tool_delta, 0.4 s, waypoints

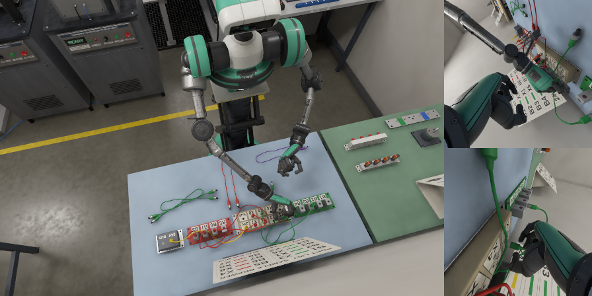R 256 1113 221, 21 47 -86, 97 -1 23, 14, tips 17 26 107, 17 68 108, 6 43 74, -10 41 65, -22 39 59. L 281 980 379, 24 17 -96, 97 0 24, 14, tips 17 -26 106, 17 -67 107, 6 -43 74, -10 -40 66, -21 -39 59. Base. Camera 2021, -3 88 47, 100 3 0

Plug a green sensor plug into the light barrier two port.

R464500446500513500500t500500500i500500500m500500500r500499501l500500500 L500500500500500500501t500501500i500500501m500500500r500500500l500500499 B500500500
